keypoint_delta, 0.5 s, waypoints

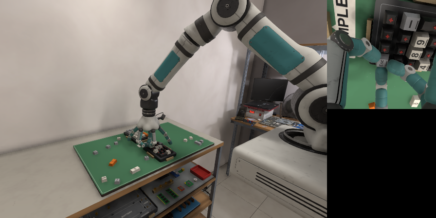R -55 381 708, 0 100 0, -10 0 -100, 16, tips 0 -16 133, 102 -33 138, 9 13 133, -10 13 133, -101 -33 138. Base. Camera 415, 1 27 96, 100 -4 0

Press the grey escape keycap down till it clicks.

R500491497499502491498496477t500497500i504499497m502503500r498503500l496499497
